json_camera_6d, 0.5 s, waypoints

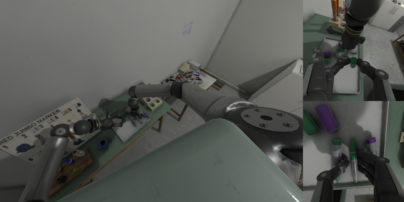R -123 138 860, -2 55 84, 76 -54 37, 20, tips 0 -19 145, 23 18 147, 0 18 147, -23 18 146. L -197 125 687, 64 -3 77, 69 48 -55, 11, tips 0 15 144, 23 -84 143, 0 -13 146, -23 -83 143. Base. Camera 806, 0 -57 -82
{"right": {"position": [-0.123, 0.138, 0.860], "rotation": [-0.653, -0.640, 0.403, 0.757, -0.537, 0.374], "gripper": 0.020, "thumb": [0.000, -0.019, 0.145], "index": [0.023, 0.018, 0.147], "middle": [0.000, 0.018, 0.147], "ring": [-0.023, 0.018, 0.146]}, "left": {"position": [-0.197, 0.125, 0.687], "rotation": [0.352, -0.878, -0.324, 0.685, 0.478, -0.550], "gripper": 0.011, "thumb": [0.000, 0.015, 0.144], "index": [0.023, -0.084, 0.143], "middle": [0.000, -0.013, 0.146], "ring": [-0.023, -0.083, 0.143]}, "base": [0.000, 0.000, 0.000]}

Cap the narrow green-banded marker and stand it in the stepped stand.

{"right": {"position": [-0.123, 0.140, 0.862], "rotation": [-0.653, -0.642, 0.402, 0.757, -0.536, 0.374], "gripper": 0.009, "thumb": [0.000, -0.018, 0.145], "index": [0.023, 0.008, 0.147], "middle": [0.000, 0.010, 0.147], "ring": [-0.023, 0.011, 0.147]}, "left": {"position": [-0.196, 0.125, 0.687], "rotation": [0.349, -0.878, -0.327, 0.690, 0.477, -0.544], "gripper": 0.000, "thumb": [0.000, -0.010, 0.130], "index": [0.023, -0.089, 0.139], "middle": [0.000, 0.025, 0.120], "ring": [-0.023, -0.083, 0.143]}, "base": [0.000, -0.001, 0.000]}
